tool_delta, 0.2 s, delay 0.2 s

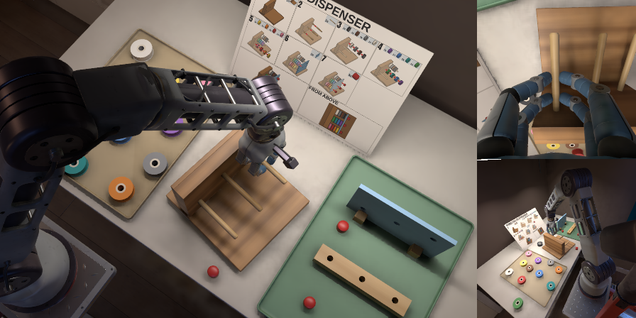R 39 993 398, 0 100 1, -70 1 -71, 8, tips 18 -13 146, 18 11 147, -18 11 146, -18 -13 146. Base. Camera 1124, -1 93 37, 100 1 0

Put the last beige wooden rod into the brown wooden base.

R499500500500500500507t500496500i500504500m500504500r500496500 B500500500
